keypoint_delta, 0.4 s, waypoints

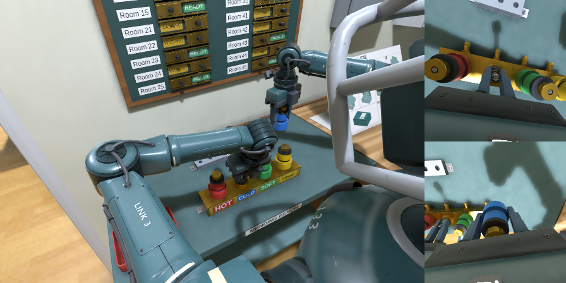R 199 395 634, -1 100 -1, 81 2 59, 53. L 54 480 476, -16 93 34, 90 0 44, 18. Base. Camera 552, -4 59 81, 100 7 0

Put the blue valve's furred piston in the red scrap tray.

R500499499506500505493500497 L499488499484500493516500509 B500500500
